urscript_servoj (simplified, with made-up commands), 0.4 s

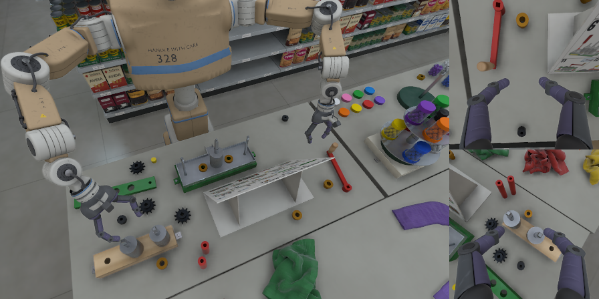R joints 108 36 -126 62 -37 26 -174, 614 -324 236, 44 31 -84, 57 -82 -1, 68, tips 0 -43 146, 0 42 147. L joints 106 52 -124 84 -57 3 -145, 484 443 147, 26 1 -97, 4 -100 0, 51, tips 0 34 146, 0 -34 147. Torso joints 593. Base. Camera 882 -147 944, -50 22 -84, 35 94 3
right: servoj([1.8859, 0.6244, -2.2007, 1.0832, -0.6524, 0.4479, -3.0336])
right: rq_move(117)
right: set_thumb([0.000, -0.043, 0.146])
right: set_index([0.000, 0.042, 0.147])
left: servoj([1.8523, 0.9106, -2.1633, 1.4601, -0.9908, 0.0600, -2.5341])
left: rq_move(152)
left: set_thumb([0.000, 0.034, 0.146])
left: set_index([0.000, -0.034, 0.147])
set_torso([0.593])
set_base([0.000, 0.000, 0.0000])

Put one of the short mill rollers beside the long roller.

right: servoj([1.6830, 0.5356, -2.2868, 0.7958, -0.4781, 0.5378, -3.0258])
right: rq_move(116)
right: set_index([0.000, 0.043, 0.147])
left: servoj([1.8532, 0.9121, -2.1632, 1.4619, -0.9914, 0.0600, -2.5341])
left: set_index([0.000, -0.034, 0.146])
